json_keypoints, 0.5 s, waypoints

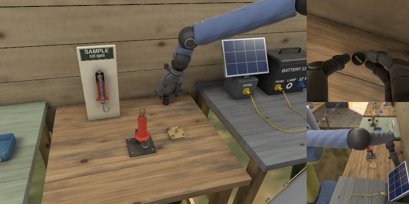R 906 -197 55, 36 2 -93, 4 -100 -1, 37, tips 0 -30 176, 15 30 177, -15 29 178. Base. Camera 60 318 678, 74 -38 -56, -44 -90 3
{"arm": {"points": [862.4, -199.1, 167.2, 904.8, -168.1, 55.5, 907.2, -225.2, 55.2], "thumb": [0.0, -29.9, 176.0], "index": [15.2, 30.4, 177.3], "middle": [-15.2, 29.0, 177.6]}, "base": [0.0, 0.0, 0.000]}

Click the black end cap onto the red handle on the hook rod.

{"arm": {"points": [861.0, -199.0, 148.3, 903.7, -166.4, 36.9, 906.2, -226.7, 36.5], "thumb": [0.0, -32.5, 176.9], "index": [15.2, 30.4, 178.3], "middle": [-15.2, 30.6, 178.6]}}
